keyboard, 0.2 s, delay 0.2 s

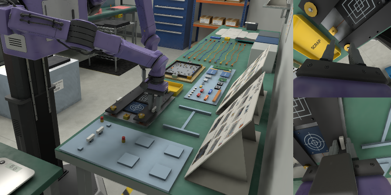R 58 544 1029, 0 100 0, 90 0 -44, 25. L 31 517 1271, 0 100 0, -98 0 -20, 40. Base. Camera 597, 2 44 90, 100 -4 0

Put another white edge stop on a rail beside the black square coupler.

R> r17 w1
